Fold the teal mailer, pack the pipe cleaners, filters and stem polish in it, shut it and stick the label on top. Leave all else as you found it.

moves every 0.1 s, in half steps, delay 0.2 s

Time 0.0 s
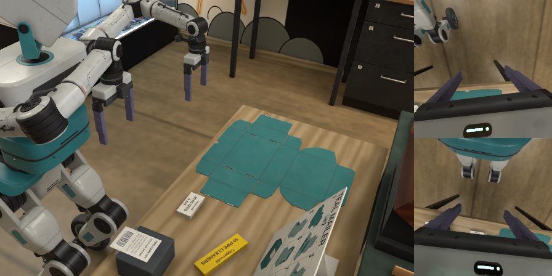C537 R438683500500600500541500591128e416626429 L496703597500600500542500591128e433632639

hold
B500500503
B500500510
B500500520
L499500502 B500500530
B500500540
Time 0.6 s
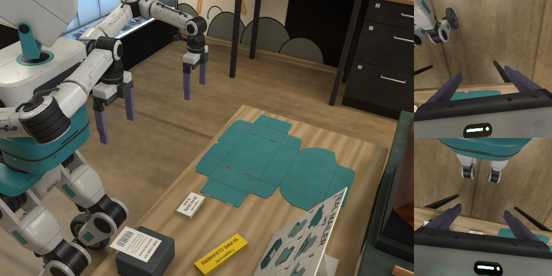C537 R438683501500600500540500592128e417626429 L494703600500600500540500592128e432632640

L499500502 B500500549
R501500503 B500500556
B500500563
L499500502 B500500569
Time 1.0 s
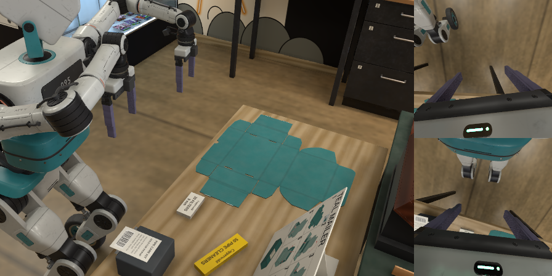C537 R440683511500600500527500596128e427626436 L483703617500600500527500596128e417632647

B500500573
B500500576
B500500578
B500500579
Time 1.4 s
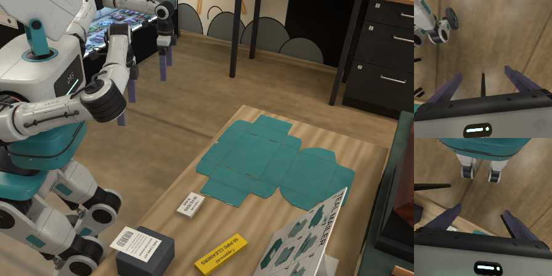C537 R441683526500600500509500600128e444626451 L463704637500600500509500600128e390632656

B500500579
B500500577
B500500573
B500500568
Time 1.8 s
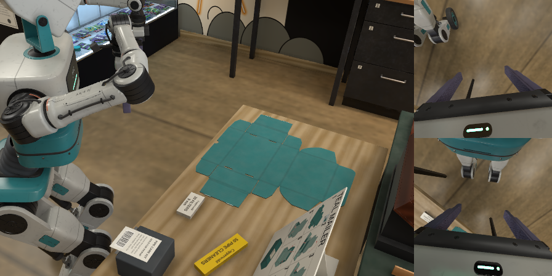C537 R437683546500600500482500598128e459626472 L429704659500600500482500598128e357632658

B500500562
B500500556
B500500548
L501500498 B500500539
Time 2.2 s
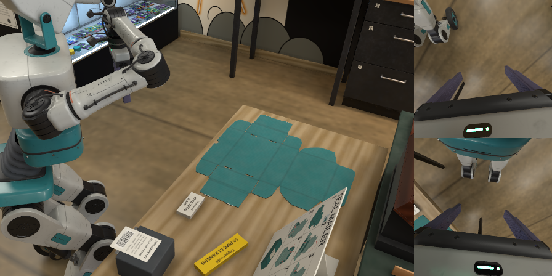C537 R431683560500600500462500593128e467626493 L399704669500600500462500593128e329632653

R501500498 B500500530
B500500521
B500500510
L503500499 B503500502
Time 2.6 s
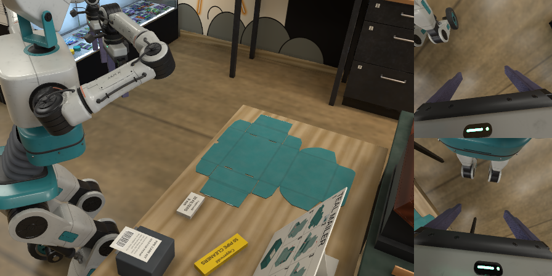C537 R426683567500600500452500588128e470626506 L383703672500600500452500588128e313632648

B511500500
B523500500
B535500500
B544500500
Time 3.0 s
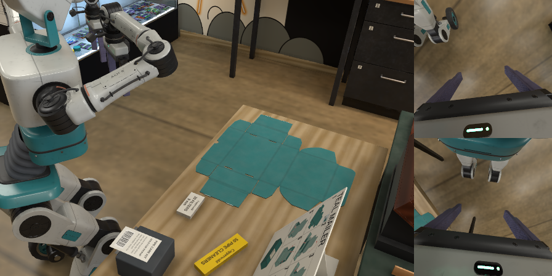C537 R428683569500600500451500587128e472626509 L384703674500600500451500587128e313632648

B552500500
B558500500
B562500500
B565500500
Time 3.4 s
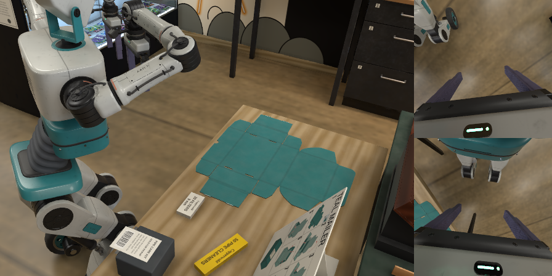C537 R443683577500600500451500587128e488626518 L399703682500600500451500587128e329632657

B565500500
B563500501
B559500501
B553500500
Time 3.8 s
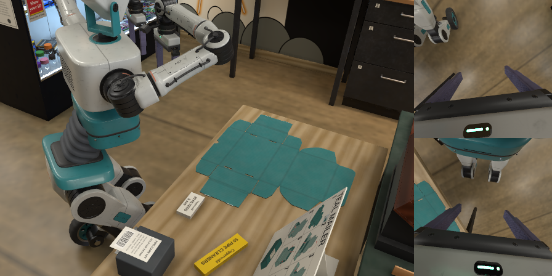C537 R471683593500600500451500587128e513626531 L427704698500600500451500587128e353632671

B545500499
B536500500
B525500500
B514500500
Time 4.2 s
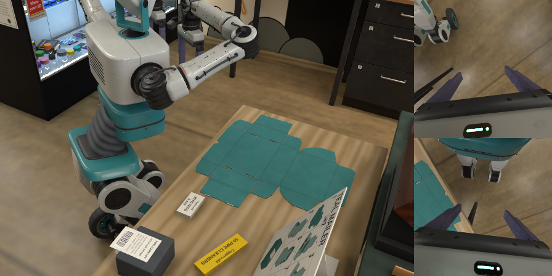C537 R491683604500600500451500587128e534626543 L447704708500600500451500587128e374632682

B505500498
B500500492
B499500482
B500500470
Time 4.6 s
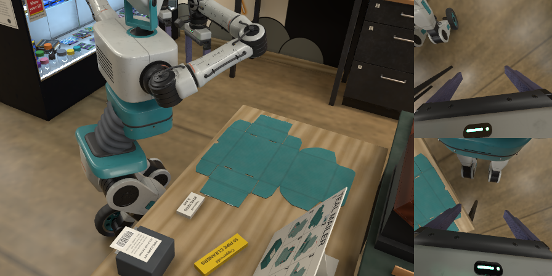C537 R496683606500600500452500587128e540626547 L452704711500600500452500588128e381632686

R503500499 L502500501 B501500460
L503500499 B501500450
R501500498 L503500499 B500500442
B500500435
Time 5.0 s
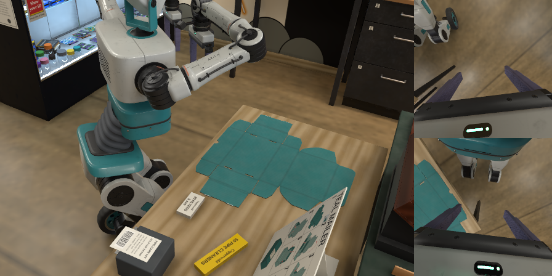C537 R500683600500600500461500592128e538626538 L467704709500600500461500592128e392632690

B500500430
B500500426
B500500423
B500500422
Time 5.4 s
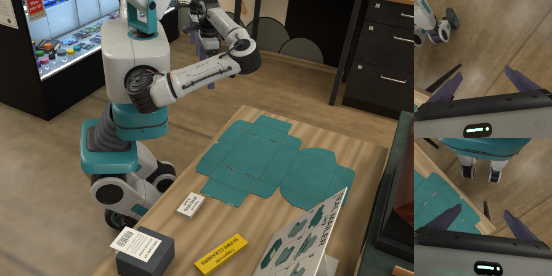C537 R507683586500600500480500598128e532626518 L497704699500600500480500598128e418633696

L503500499 B500500423
B500500425
L500500500 B500500429
B500500435
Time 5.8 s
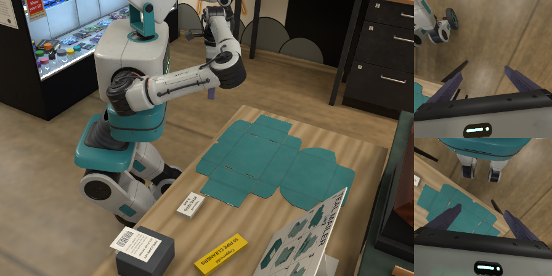C537 R510683570500600500501500600128e519626496 L524704683500600500501500600128e450633696

B500500442
B500500449
B500500458
L499500502 B500500468
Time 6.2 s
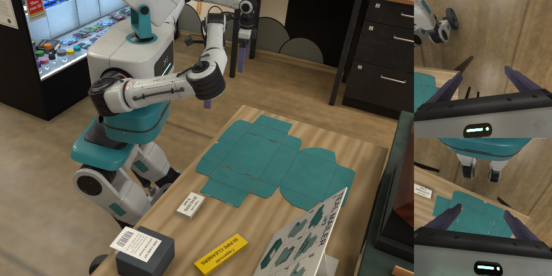C537 R510683553500600500523500597128e504626480 L549704660500600500523500597128e477633690

B500500479
B500500490
R499500502 L499500502
hold
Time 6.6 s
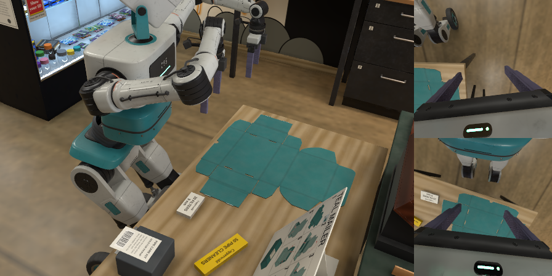C537 R509683546500600500531500595128e495626473 L557704650500600500532500595128e490633685

hold
hold
Le502506501
Le503530506
Le506554510
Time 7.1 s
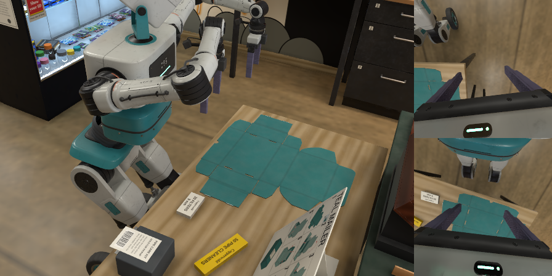C537 R509683547500600500531500595128e495626473 L557704650500600500532500595128e490632685

Le506560510
Le506546506
Le505534503
Le506530501
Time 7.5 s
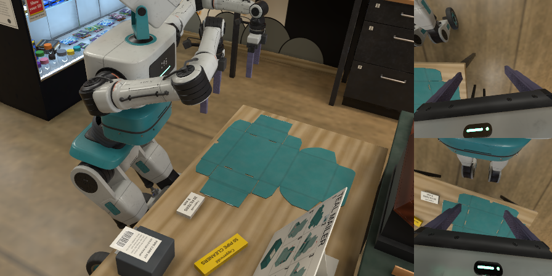C537 R509683547500600500531500595128e495626473 L557703650500600500532500595128e491642687

hold
Le504516502
hold
hold
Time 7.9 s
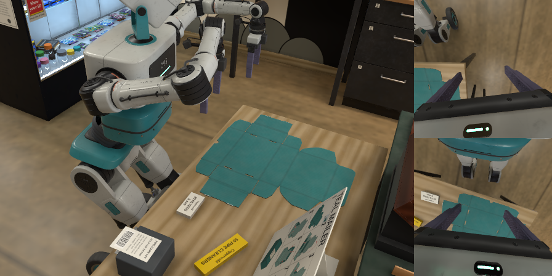C537 R509683547500600500532500595128e495626473 L557704650500600500532500595128e492647687

Le502506501
R500500500500500500460 L500500500500500500460
R511510483500502500460 L502504476496510498460
R526524457500504500460 L504508443492524498460e519522494
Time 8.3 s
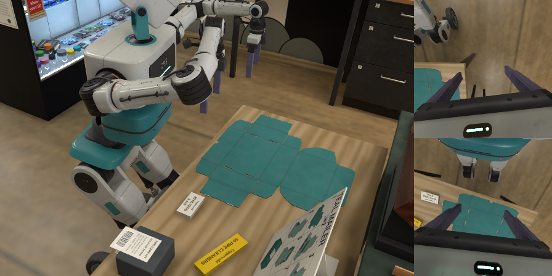C537 R509683547500600500532500595128e495626473 L557704650500600500532500595128e493649687

R542540432500504500500e494512474 L507512408488538496500e534528487
R554550413500506500460e481538435 L510516385485548494464e546534482
R557554403503508499460 L511516370481556492500
R559554400500508500460 L508516368481556492500
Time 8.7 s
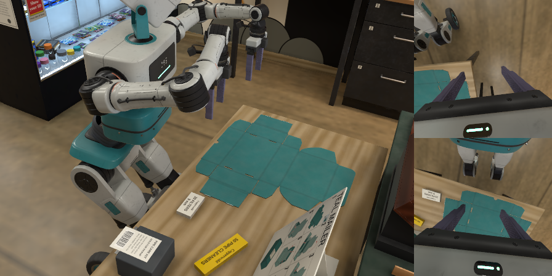C537 R514688538500600499534501594094e493628467 L557705639501600495546504588098e497653685

R559552403498506499460 L509516371481554492500
R560554405498506499460 L510518371481554492500
R561554404498508499460 L510518371481554494500
R559554403498508499462 L508518372481552494500
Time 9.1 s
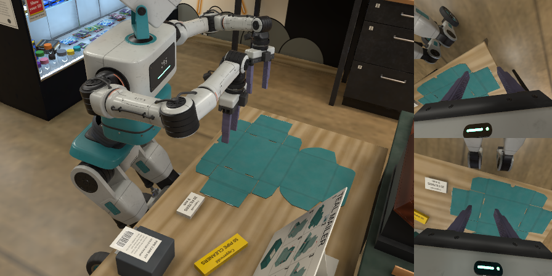C537 R527700517499600501539500592056e488639453 L559709610502598481579510560084e510664677

R559556404499506497500 L508518372481552492500
R557560408499506497500 L509516373481554492500
R546570423498506499500 L511516374481554492500e547528417
R535582444498506499500 L508518375481552492500e542522414
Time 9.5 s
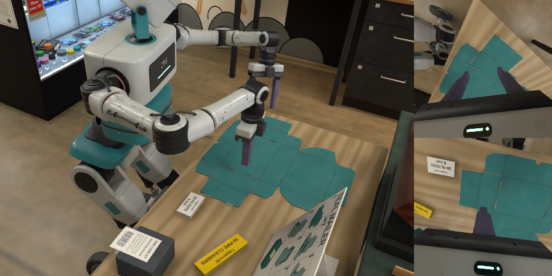C537 R540712496499600500543500590000e483647446 L561713582495595468597512522084e523674661

R522576468 L508518375481552492500
R511560488 L510520376480552491500
R503538499 L507536395483544493500
R502520501 L507560420488534493500
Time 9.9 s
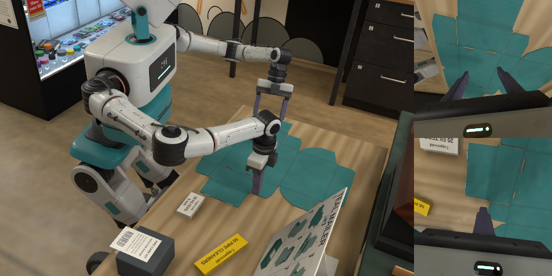C537 R548729482499600500547500588000e483655446 L563717554484590459598507479084e534679640

R501508503 L506566451491520495500
L503558481
L501544498
L502532501
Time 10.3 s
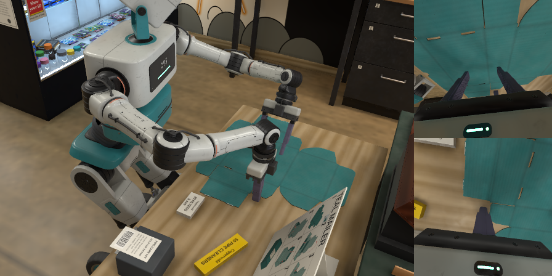C537 R549735482500600500547500588000e483657446 L564727535476587456588501453084e536684624

L502524501
L501526503
L501530503
hold
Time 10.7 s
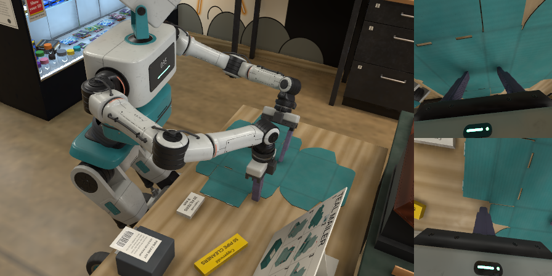C537 R548734482500600500547500588000e483657446 L564733535476586455588500453084e535687623

hold
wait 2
R505502498
hold
hold
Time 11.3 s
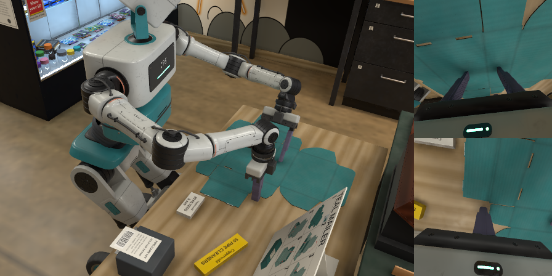C537 R548734482500600500547500588000e483658446 L564733535476586455588500453084e535687623

R502506501
R505510503
R508508507
R509504512
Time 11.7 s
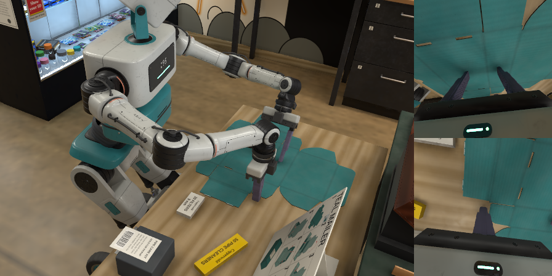C537 R549735482500600500547500588000e483658446 L564733535476586455588500453084e535687623

R509506512
R508504511
R507498508
R504490505
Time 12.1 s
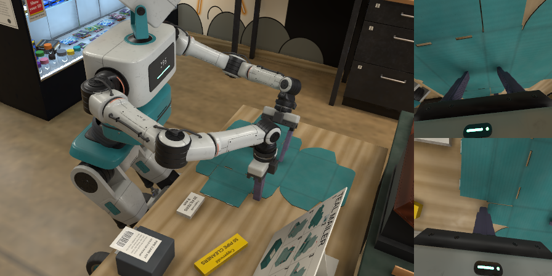C537 R550735484500600499547501588000e485658448 L564733535476586455588500453084e535687623

R505482507503498499500
R507478508
R508474511
R509472514e504478505 Le495510502
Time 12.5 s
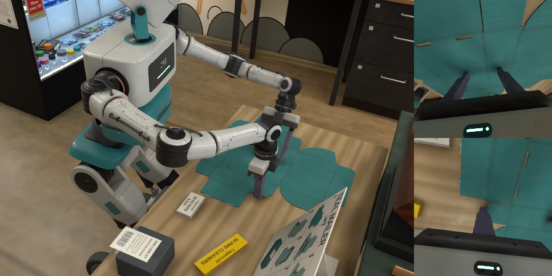C537 R550733484500600499547501588000e485657448 L564733535476586455588500453084e535687623

R511470517
R513470523503500499500
R517476527
R519482533505500498500
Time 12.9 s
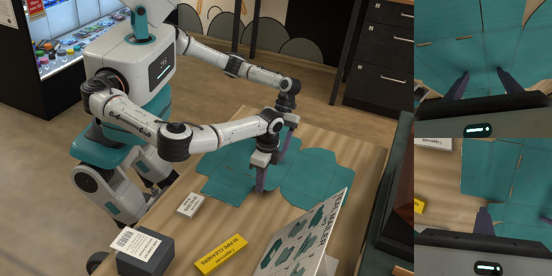C537 R551727486500600499546501589000e486653449 L564733535476586455588500453084e535687623

R525488546509500496500
R530498557513498493500
R532506558514500491500
R532504554514500491500
